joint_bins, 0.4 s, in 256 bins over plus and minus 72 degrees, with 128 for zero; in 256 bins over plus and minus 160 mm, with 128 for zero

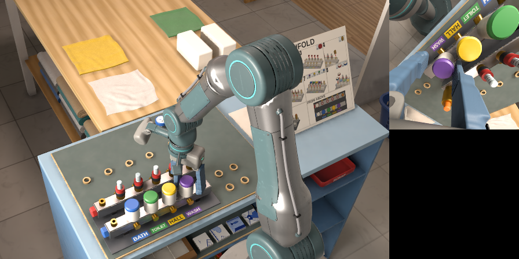R joints -5 16 132 0 32 61, 412 33 92, 0 0 -100, 83 56 0, 54. Torso joints 214. Base. Camera -330 502 1172, 59 -40 -70, -52 -85 5

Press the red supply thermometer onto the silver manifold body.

128 128 128 128 129 128 132 128 128 128 128
